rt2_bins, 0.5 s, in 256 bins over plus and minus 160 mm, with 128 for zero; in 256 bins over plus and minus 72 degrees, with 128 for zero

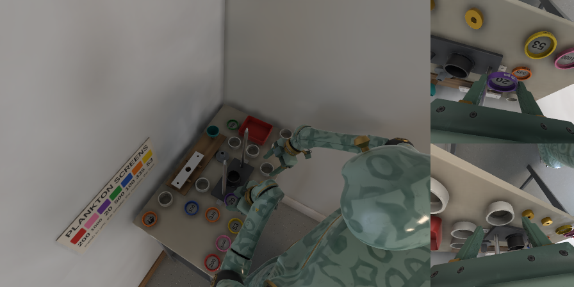R 447 -196 52, 21 49 -85, -91 40 0, 74. L 399 29 88, 47 26 -85, -47 88 1, 56. Base. Camera 116 291 1051, 46 -30 -83, -57 -82 -1

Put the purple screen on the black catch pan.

0 128 128 128 128 128 128 83 187 77 126 128 128 123 136 128 128 128
